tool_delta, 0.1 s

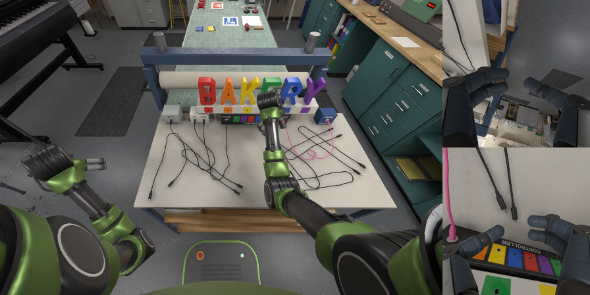R 239 652 564, -3 100 6, -89 0 -46, 32, tips 0 -25 130, 12 24 130, -12 24 130. L -488 586 318, 12 87 48, -98 19 -10, 21, tips 0 20 130, 12 -18 131, -12 -18 131. Base. Head 0 55. Camera 713, 0 82 57, 100 0 0

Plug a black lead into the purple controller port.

R501500511500500500501t500500500i500500500m500500500 L505502509500500500499t500500500i500500500m500499500 B500500500
